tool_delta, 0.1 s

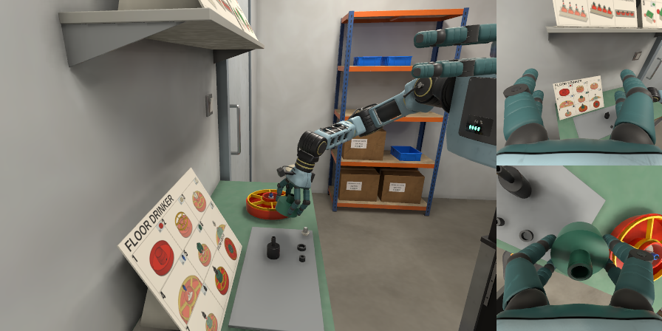R 132 451 947, -31 95 2, -41 -15 90, 62, tips 19 -39 130, 19 40 131, -19 40 131, -19 -39 131. L 238 -8 449, -89 7 45, 45 -1 89, 112, tips 19 66 131, 19 -66 131, -19 -66 131, -19 66 131. Base. Camera 560, 0 31 95, 100 1 0

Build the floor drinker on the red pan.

R489566493494500521485t499526494i500454484m501455485r501543485 L500500500500500500500 B500500500
